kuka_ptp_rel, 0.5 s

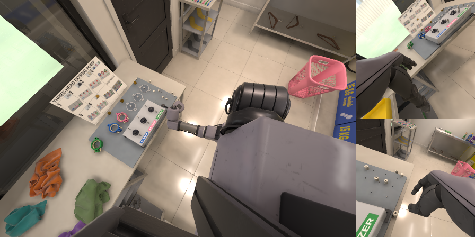R joints -14 1 90 -37 -77 123, 325 -389 876, 28 -4 -96, -31 -95 -6, 13, tips 15 27 124, 22 66 126, 5 44 74, -11 40 66, -27 38 59. L joints -39 2 143 13 -69 -19, 250 240 1022, 0 1 -100, -94 34 0, 96, tips 15 12 123, 26 -105 124, 5 -106 125, -16 -106 122, -40 -102 103. Torso joints 647. Base. Camera 177 -49 1732, 10 -30 -95, -94 -33 0

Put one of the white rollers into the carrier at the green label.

R: PTP_REL {A1 4.21, A2 -2.68, A3 -10.58, A4 -4.00, A5 6.07, A6 6.92}
R: GRIP(13.4)
L: PTP_REL {A1 -0.06, A2 -0.01, A3 0.01, A4 0.00, A5 0.03, A6 -0.02}
